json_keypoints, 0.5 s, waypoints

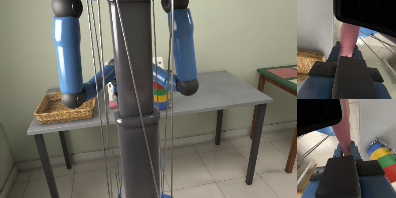R 277 -84 142, 0 0 -100, 100 -1 0, 28. L 277 45 142, 0 0 -100, -100 1 0, 42. Base. Camera -940 106 715, 89 -17 -42, -20 -98 -4
{"right": {"points": [277.6, -83.7, 261.6, 253.4, -83.3, 141.6, 301.3, -84.0, 141.5]}, "left": {"points": [276.0, 44.6, 262.0, 245.7, 45.1, 141.9, 307.5, 44.8, 142.2]}, "base": [0.0, 0.0, 0.000]}

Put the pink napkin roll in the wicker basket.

{"right": {"points": [277.6, -84.1, 261.9, 253.9, -83.6, 142.0, 300.1, -84.3, 141.7]}, "left": {"points": [275.6, 44.8, 262.0, 246.5, 45.3, 141.9, 305.8, 45.0, 142.1]}, "base": [0.0, 23.6, 0.000]}
